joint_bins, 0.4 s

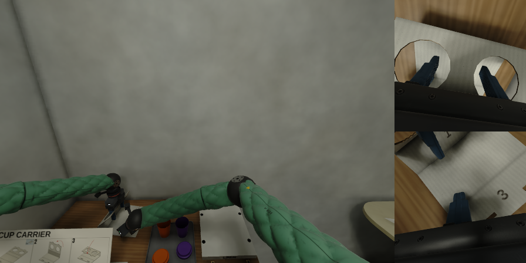R joints 75 6 -110 80 -140 36 -122, 818 282 798, 46 49 -74, 73 -68 0, 0. L joints 86 41 -113 77 93 -64 113, 899 337 840, 0 0 -100, 97 -23 0, 77. Torso joints 763. Base. Camera 159 -10 1565, 93 -15 -32, -16 -99 0

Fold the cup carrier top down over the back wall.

128 128 128 128 128 128 128 1 120 123 129 123 124 133 130 107 128 128 128 128
